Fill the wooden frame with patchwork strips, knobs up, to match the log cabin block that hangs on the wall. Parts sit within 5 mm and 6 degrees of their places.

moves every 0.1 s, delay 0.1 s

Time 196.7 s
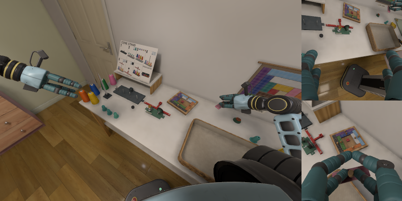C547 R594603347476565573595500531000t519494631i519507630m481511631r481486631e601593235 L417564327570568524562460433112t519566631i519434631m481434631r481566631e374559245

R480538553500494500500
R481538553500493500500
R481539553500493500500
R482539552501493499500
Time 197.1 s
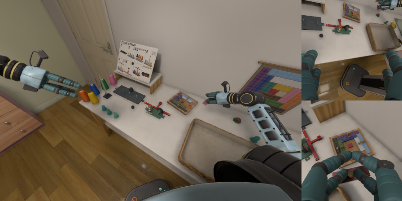C547 R587616365470565570592501539000t519494631i519507630m481511631r481486631e604591251 L417564327570568524562460433112t519566631i519434631m481434631r481566631e374559244

R483540551501494499500
R484541549501494499500
R485544547501495500500
R485547545501495500500
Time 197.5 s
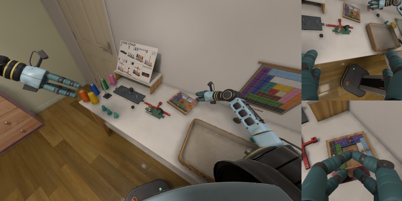C547 R581631382465565568589501546000t519494631i519507630m481511631r481486631e600592268 L417564327570568524562460433112t519566631i519434631m481434631r481566631e374559244

R486548539501495500500
R487548532501495499500
R490545521
R493541512500498499500
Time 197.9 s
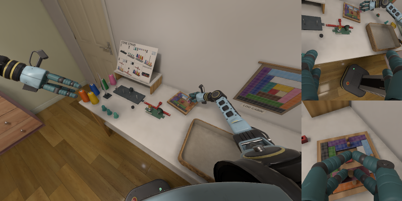C547 R578647394461564566586500551000t519494631i519507630m481511631r481486631e587596283 L417564327570568524562460433112t519566631i519434631m481434631r481566631e374559244

R496533505
R497525501
R498515499
hold
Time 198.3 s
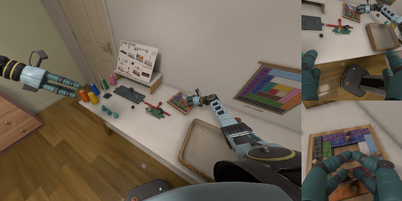C547 R577657396461564566586500551000t519494631i519507630m481511631r481486631e580596289 L417564327570568524562460433112t519566631i519434631m481434631r481566631e374559244

hold
hold
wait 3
R500498498
hold
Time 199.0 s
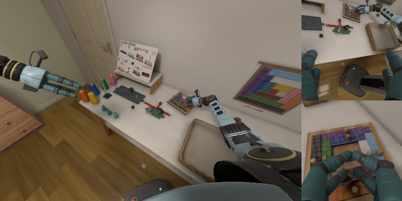C547 R577658396461565566586500551000t519494631i519507630m481511631r481486631e580597289 L417564327570568524562459433112t519566631i519434631m481434631r481566631e374559244

hold
hold
R500500499500502500500
R500502499500503500500
R499503499500503500500
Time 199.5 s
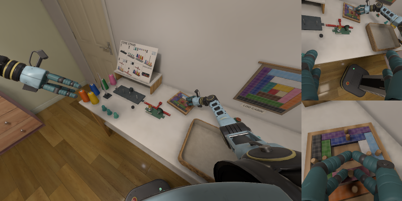C547 R577658396462565566586500550000t519494631i519507630m481511631r481486631e580597289 L417564327570568524562459433112t519566631i519434631m481434631r481566631e374559244

R499504499
R499505499
R500505499
R501505497
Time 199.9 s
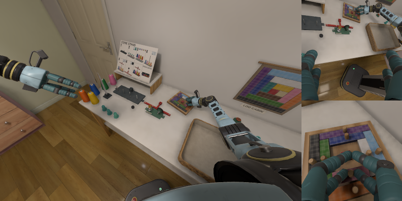C547 R577660396463565567587500549000t519494631i519507630m481511631r481486631e579597290 L417564327570568524562460433112t519566631i519434631m481434631r481566631e374559244

R502503497
R502502497
R501501497
hold
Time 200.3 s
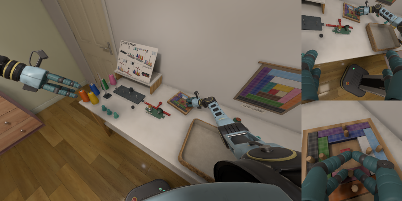C547 R577661395463565567587500549000t519494631i519507630m481511631r481486631e579597290 L417564327570568524562459433112t519566631i519434631m481434631r481566631e374559244

hold
hold
Rt500501500i500498499m500497499r500504499
Rt500495500i500504500m500502500r500500499
Rt500488500i500511500m500507500r500495500
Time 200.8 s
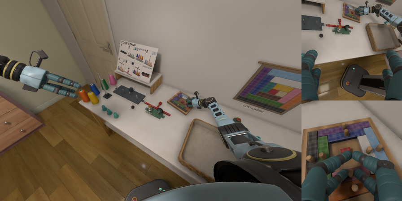C547 R577661395463565567587500548000t519493631i519508630m481511631r481486631e579597290 L417564327570568524562459433112t519566631i519434631m481434631r481566631e374559244

Rt500487500i500512500m500509500r500494500
Rm500508500r500494500
Rm500505500
Rm500502500
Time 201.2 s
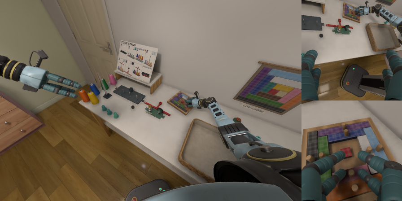C547 R577661395463565567587500548023t519480631i519519631m481520631r481480631e579597290 L417564327570568524562459433112t519566631i519434631m481434631r481566631e374559244

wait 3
R500494499
R500486499
R502474497500501500500
R503462495500503500500
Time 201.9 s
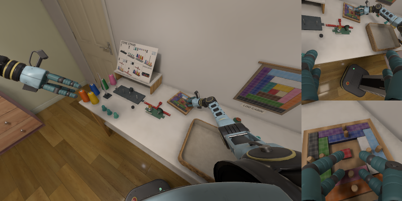C547 R577659395463565567588500548024t519480631i519520631m481520631r481479631e581598287 L417564327570568524562459433112t519566631i519434631m481434631r481566631e374559244

R506452490500506500500
R509444483500509500500
R514440475500511501500
R518440469500513501500
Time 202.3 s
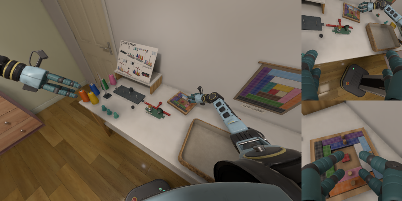C547 R580643392469565569591499541024t519480631i519520631m481520631r481479631e593595276 L417564327570568524562459433112t519566631i519434631m481434631r481566631e374559244

R520443465500514501500r500501500
R523446461500514500500
R525449458500514500500
R528452456500515500500
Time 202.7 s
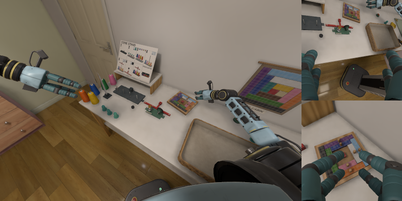C547 R587624380480565573597500526024t519480631i519520631m481520631r481480631e604589261 L417564327570568524562459433112t519566631i519434631m481434631r481566631e374559244

R531456453500516500500
R533459451500517500500
R534461449499517500500
R535463448499517500500e494505462
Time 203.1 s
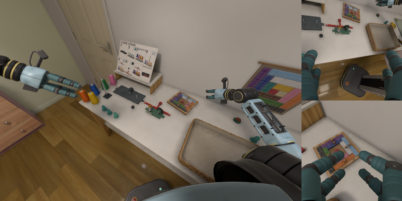C547 R597609365494565576600500508024t519480631i519520631m481520631r481480631e604591247 L417564327570568524562459433112t519566631i519434631m481434631r481566631e374559244

R536466447499517500500e493505463
R536468446499517500500e491504465
R536470445499517499500e489505467
R536471444499517499500e488504469
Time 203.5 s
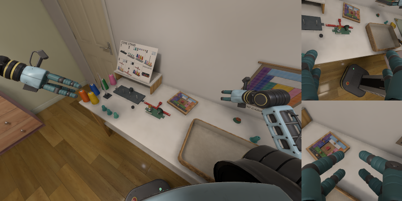C547 R609598347508565575599501489024t519480631i519520631m481520631r481480631e601593234 L417564327570568524562459433112t519566631i519434631m481434631r481566631e374559244

R536473443499516500500e487504470
R536475443499515500500e486503472
R535477443499514500500e486502474
R535479444499514500500e486502476
